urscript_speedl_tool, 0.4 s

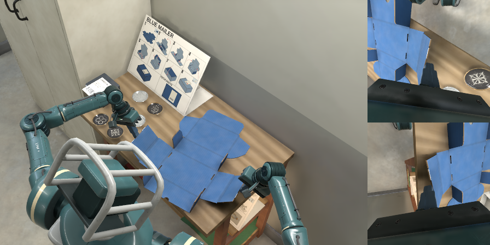R 218 1251 736, -34 91 23, -78 -40 48, 0. L -194 1250 989, 34 92 -20, -78 40 48, 0. Base. Camera 1340, 0 76 65, 100 0 0

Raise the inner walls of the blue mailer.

speedl(in_tool([0.000, 0.180, -0.027, -0.34, 0.01, 0.01]), a=5) # right
rq_move(255) # right
speedl(in_tool([0.000, -0.179, -0.026, 0.34, 0.01, -0.01]), a=5) # left
rq_move(254) # left
set_base([0.000, 0.000, 0.000])
